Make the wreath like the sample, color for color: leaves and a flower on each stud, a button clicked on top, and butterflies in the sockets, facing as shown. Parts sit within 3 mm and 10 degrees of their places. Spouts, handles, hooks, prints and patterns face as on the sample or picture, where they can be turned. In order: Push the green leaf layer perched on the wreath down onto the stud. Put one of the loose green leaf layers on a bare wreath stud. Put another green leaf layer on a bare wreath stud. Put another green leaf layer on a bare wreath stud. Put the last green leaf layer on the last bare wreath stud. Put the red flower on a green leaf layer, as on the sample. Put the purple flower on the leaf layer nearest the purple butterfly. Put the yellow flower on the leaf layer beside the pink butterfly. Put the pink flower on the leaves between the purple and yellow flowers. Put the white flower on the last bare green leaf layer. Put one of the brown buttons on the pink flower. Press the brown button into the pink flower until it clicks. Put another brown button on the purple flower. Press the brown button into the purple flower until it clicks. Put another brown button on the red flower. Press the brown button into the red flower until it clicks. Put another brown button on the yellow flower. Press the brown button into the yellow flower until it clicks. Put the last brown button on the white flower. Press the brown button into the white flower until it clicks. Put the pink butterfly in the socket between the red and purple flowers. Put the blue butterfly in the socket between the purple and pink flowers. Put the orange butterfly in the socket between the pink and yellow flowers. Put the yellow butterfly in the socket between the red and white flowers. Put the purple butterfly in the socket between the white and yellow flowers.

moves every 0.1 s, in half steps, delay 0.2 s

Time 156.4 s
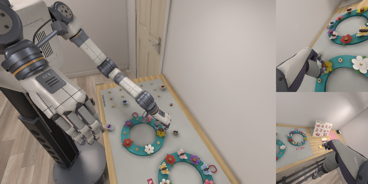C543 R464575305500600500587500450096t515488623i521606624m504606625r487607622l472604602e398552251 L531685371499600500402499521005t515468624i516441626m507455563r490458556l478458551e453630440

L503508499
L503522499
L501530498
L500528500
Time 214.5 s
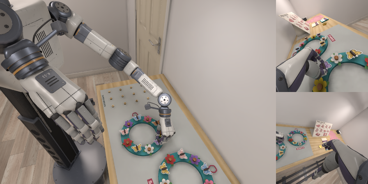C543 R463575305500600500587500450096t515488623i521606624m504606625r487607622l472604602e398553251 L527688355476596485467507594012t515474625i515438625m507456567r490458561l479459555e474610431

hold
Lt500497499i500503499
L500506500t500501500i499500500m500500501r500500501l500500501
L500504500t500503500i500498500m500500501
L499502502t500505500i500496500
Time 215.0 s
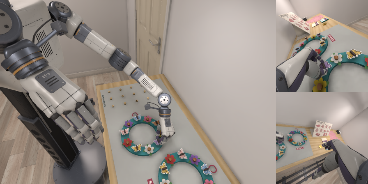C543 R463575305500600500587500450096t515488623i521606624m504606625r487607622l472604602e398553251 L527688355476596485467507594012t515474624i515437625m507456567r490459560l478459554e474610431

L499490502t500510500i500487500m500500502r500500501l501500501
L500470500t500521499i500474499r500501503l501501503e513488531
L501442498501500498500t500514500i500479499m500499503l501502503e520476548
L499422497504500495500t500508500i500489500m500500505r500501503l500501503
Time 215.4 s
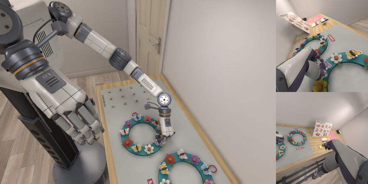C543 R464575305500600500587500450096t515488623i521606624m504606625r487607622l472604602e398553251 L526687355476596485467506594023t515481624i515429626m507456568r490459561l478459555e474610432

L495408484505498491500i500499500r500500502
L489400461509498486500t500499500i500502501r500500502l500500502
L482414431512500483500
L479440403512500481500i500501500
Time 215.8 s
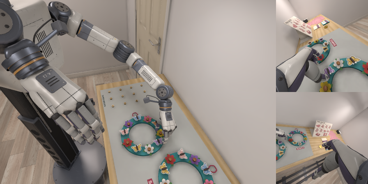C543 R464575305500600500587500450096t515488623i521606624m504606625r487607622l472604602e398553251 L526671354481597488467505594043t515493624i515413625m507457573r490460565l478461559e479604442

L474472385512500481500e514466410
L475494376512500481500
L478510392509498484500
L481522421506498489500
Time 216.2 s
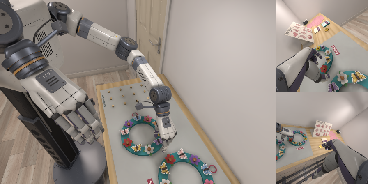C543 R464575305500600500587500450096t515488623i521606624m504606625r487607622l472604602e398553251 L522661335494600496467502594041t515492624i515415625m507457574r490460566l478461560e483596434

L491522455504500495500
hold
hold
hold
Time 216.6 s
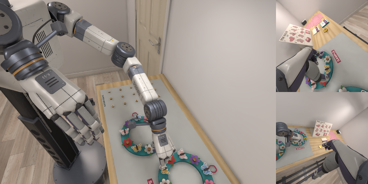C543 R464575304500600500587500450096t515488623i521606624m504606625r487607622l472604602e398552251 L520665321500600501467499594042t515492624i515415625m507456574r490460566l478461560e480595417

L500500500
hold
hold
hold
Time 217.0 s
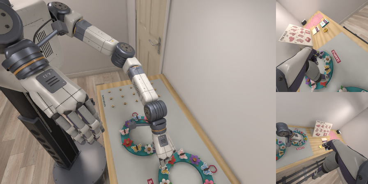C543 R464575305500600500587500450096t515488623i521606624m504606625r487607622l472604602e398553251 L520665321500600500467499594042t515492624i515415625m507456574r490460566l478461560e480595416

hold
hold
hold
hold
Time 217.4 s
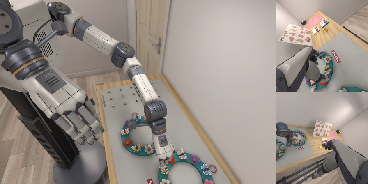C543 R464575305500600500587500450096t515488623i521606624m504606625r487607622l472604602e398553251 L520665321500600500467500594042t515492624i515415625m507456574r490460566l478461560e480595415

hold
hold
hold
hold
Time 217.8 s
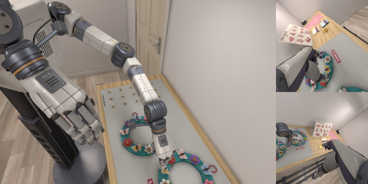C543 R464575305500600500587500450096t515488623i521606624m504606625r487607622l472604602e398553251 L520665321500600500467500594042t515492624i515415625m507456574r490460566l478461560e480595416

done
